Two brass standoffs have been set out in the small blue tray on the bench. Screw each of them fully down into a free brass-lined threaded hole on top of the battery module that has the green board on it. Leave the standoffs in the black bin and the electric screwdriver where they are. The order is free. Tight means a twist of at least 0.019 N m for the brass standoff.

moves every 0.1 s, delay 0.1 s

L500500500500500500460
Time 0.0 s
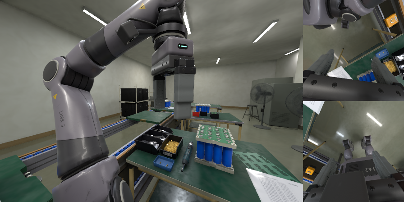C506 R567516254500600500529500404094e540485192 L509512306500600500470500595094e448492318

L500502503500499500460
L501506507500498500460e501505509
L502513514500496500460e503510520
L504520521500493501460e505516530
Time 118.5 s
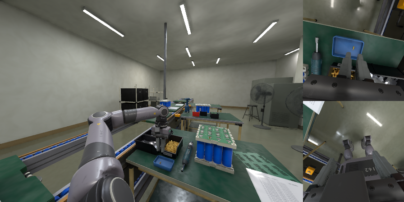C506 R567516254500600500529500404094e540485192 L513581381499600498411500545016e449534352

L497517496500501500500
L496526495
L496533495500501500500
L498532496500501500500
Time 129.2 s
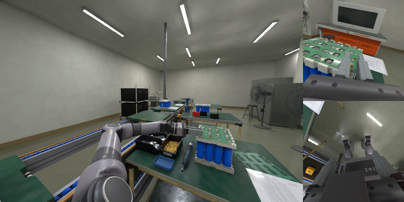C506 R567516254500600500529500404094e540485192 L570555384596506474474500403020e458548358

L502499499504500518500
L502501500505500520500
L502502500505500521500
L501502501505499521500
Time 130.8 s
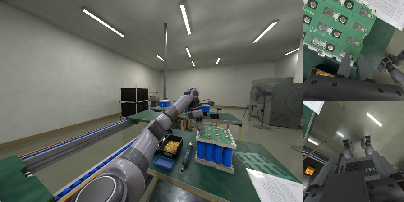C506 R567516254500600500529500404094e540485192 L570556384525596493474499403020e504545358

L498499500505500516500e516473488
L498499501504500512500
L499500501503500508500e509485492
L499501501502500505500
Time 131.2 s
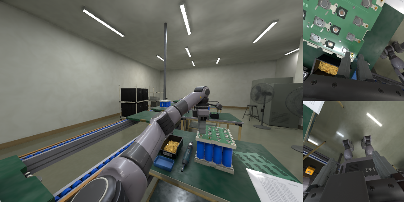C506 R567516254500600500529500404094e540485192 L570556384505600498474500403020e512535353

hold
hold
hold
L501500500500478500492
L501500500500456501500
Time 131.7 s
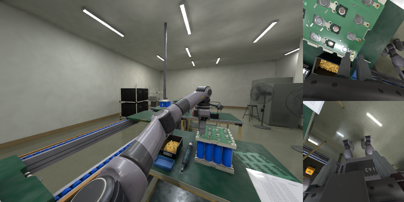C506 R567516254500600500529500404094e540485192 L569556385501600500474500403020e513532351

L500500499500448501500
L500500499500448500500
L500500500500447500500
L500501500500447500500
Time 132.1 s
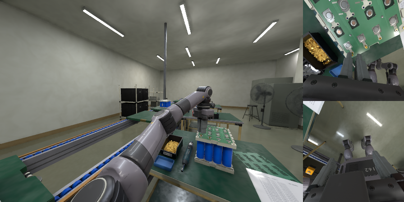C506 R567516254500600500529500404094e540485192 L569556384500600500543500410012e513532351

L500501500500447500500
L499500501500447500500
L500499500500447500500
L500500500500447500500e499496500
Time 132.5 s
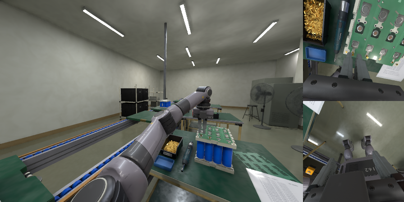C506 R567516254500600500529500404094e540485192 L569556385500600500594500467012e513533351

L500500500500447501500
L500500500499447500500
L501500499500447500500
L500500500500447501500
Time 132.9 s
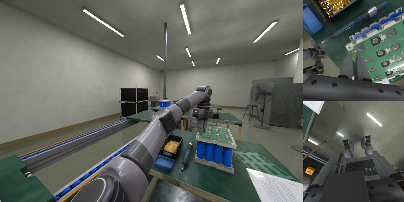C506 R567515254500600500529500404094e540485192 L569556385500600500594500535012e513531351

L500500500500447501500
L500500500500451500500
L499503501500469500500
L499507501501488501500
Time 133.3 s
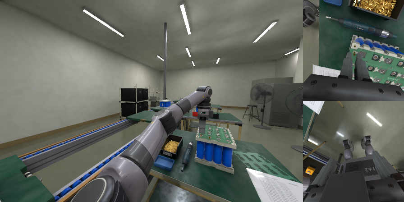C506 R567515254500600500529500404094e540485192 L570556384500600500542500591012e514532351

L499511501
L499512501
L499510501
L500507501
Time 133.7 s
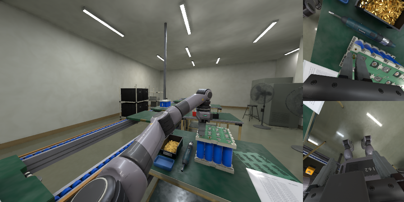C506 R567516254500600500529500404094e540485192 L569560385499600501524499597012e512534352

hold
L500501500
hold
hold
